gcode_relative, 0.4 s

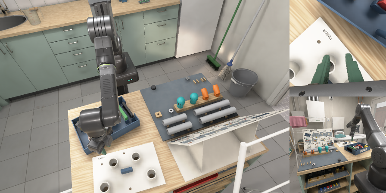R 695 -191 87, 0 0 -100, -77 63 0, 28. Base. Camera 1084 -108 800, -64 19 -74, 33 94 -5

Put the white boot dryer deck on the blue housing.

G91 G1 X47.1 Y27.6 Z-4.9 A0.0 B0.0 C16.1 S27.5
